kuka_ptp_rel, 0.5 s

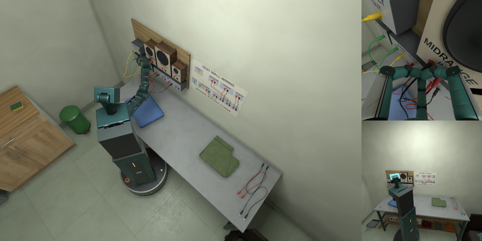R joints 39 67 89 48 -99 108, 632 -319 411, 65 -36 -67, -60 -78 -16, 0, tips 0 -10 137, 5 3 134, -9 5 138. Torso joints 555. Base. Camera -752 -224 1620, 49 -15 -86, -29 -96 0

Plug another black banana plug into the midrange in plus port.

PTP_REL {A1 0.04, A2 0.13, A3 -0.83, A4 -0.33, A5 0.59, A6 -0.84}
GRIP(13.3)
SET_base({forward -0.1, left 0.0, turn_left 0.06})
